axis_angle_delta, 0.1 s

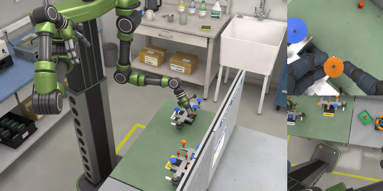R 234 -232 1605, 32 22 -92, 47 -88 -5, 126, tips 0 -75 146, 12 74 147, -12 74 147. L 451 363 975, 26 33 -91, 78 -62 0, 18, tips 0 17 145, 12 -18 146, -12 -18 146. Base. Camera 1282 -936 2285, -55 57 -61, 74 67 -3

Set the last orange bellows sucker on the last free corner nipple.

right position: 0.0 0.0 0.0
left position: 0.0 0.0 0.0; gripper: 2.1; thumb: 0.0 0.3 0.0; index: 0.0 -0.2 0.0; middle: 0.0 -0.3 0.0
base: 0.0 0.0 0.0
